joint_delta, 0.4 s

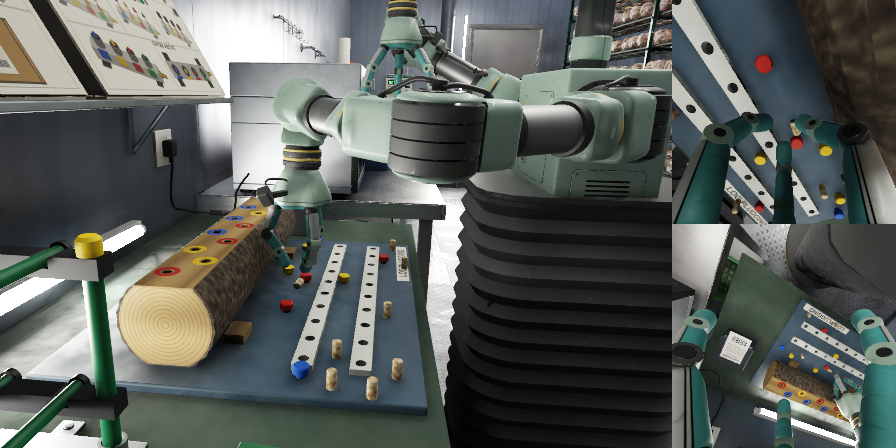R joints 119 31 -72 109 -110 142 123, 362 -124 338, 0 0 -100, 0 100 0, 142, tips 0 -82 147, 71 41 147, -71 41 147. L joints 88 42 -86 99 -132 116 23, 517 230 72, 2 4 -100, 100 8 2, 28, tips 0 22 147, 19 -11 147, -19 -11 147. Torso joints 325. Base. Camera 392 957 331, 9 -96 -26, -100 -10 2

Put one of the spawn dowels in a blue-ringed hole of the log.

R497500501503499498503500 L453475561500425566790501t500500500i499500500m500500500 T502 B500500500
